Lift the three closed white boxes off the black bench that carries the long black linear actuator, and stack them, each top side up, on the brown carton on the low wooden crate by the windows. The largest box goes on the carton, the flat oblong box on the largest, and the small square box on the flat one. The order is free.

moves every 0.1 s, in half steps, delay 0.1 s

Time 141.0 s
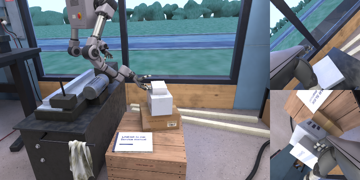C522 R523616583600500509500600501089t515495624i525598625m505599626r485599621l462595607e425546539 L420603731497600493463492407096t515537607i529368605m505368607r481368603l456378586e363560648

R469490497m500499500
R477492498
R489496500
hold
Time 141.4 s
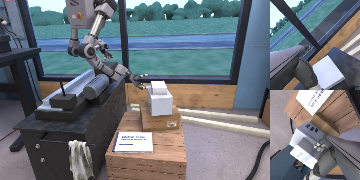C522 R517614582600500509500600501089t515495624i525598625m505598626r485599621l462595607e421543539 L420603731497600493463492407096t515537607i529368605m505368607r481368603l456378586e363560648

hold
R500484500 L500512500
R500466500 L501526503
R501438498 L501550503
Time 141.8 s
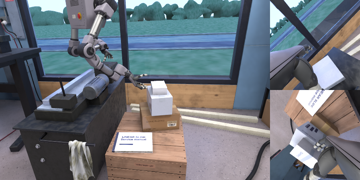C522 R516612582600500509500600501089t515495624i525598625m505598626r485599621l462595607e420542538 L420605731497600493463492407096t515537607i529368605m505368607r481368603l456378586e363560648

R507420499499500497500 L502566505
R534414498500496491500 L504582506
R563424496498492484500 L504580506
R589430496497488477500 L505572502
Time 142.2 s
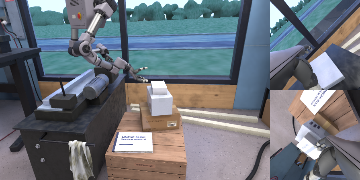C522 R521596582599497511503600501089t515495624i525598625m505598626r485599621l462595607e420539532 L420620733497600493463492407096t515537607i529368605m505368606r481368603l456378586e365560649

R596438497496488474500 L504552500
R591440502498488475500 L497536497500502500500
R590436505498488475500 L496524494
R585432510498486475500 L498512495
